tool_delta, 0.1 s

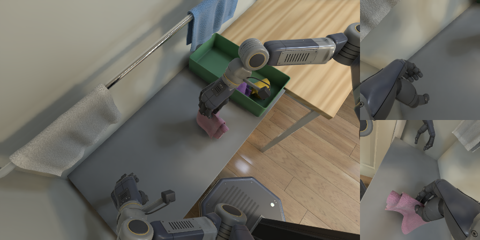R 102 630 299, 2 100 -4, -87 0 -49, 5, tips 15 40 122, 21 60 125, 4 60 125, -12 56 122, -28 57 109. L -144 651 43, 8 99 6, 61 0 -79, 45, tips 15 -17 124, 21 -77 125, 4 -77 125, -12 -78 122, -28 -79 109. Camera 775, -2 92 40, 100 3 0

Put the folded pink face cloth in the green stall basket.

R497495493497501503495t502510496i499491497m500497498r500500500l500500500 L500500500500500500499t500500500i500501500m500500500r500500500l500500500
